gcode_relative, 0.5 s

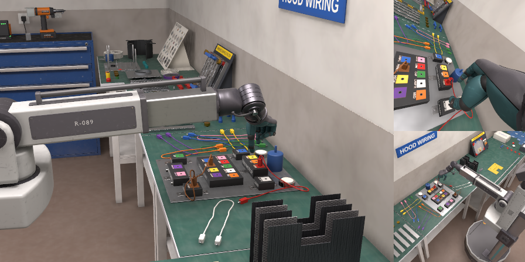R 748 171 143, 3 16 -99, 56 82 15, 22, tips 15 18 122, 16 74 123, 6 36 87, -9 31 78, -19 32 71. Base. Camera 361 -1213 678, 14 94 -33, 99 -15 0

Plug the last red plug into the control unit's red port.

G91 G1 X-23.6 Y-63.1 Z-18.5 A-7.0 B-4.4 C27.3 S9.1
M100 (thumb) 0.5 4.9 -0.9
M100 (index) 0.5 -6.6 -0.9
M100 (middle) 0.0 -0.6 -1.1
M100 (little) 0.9 0.2 -0.4
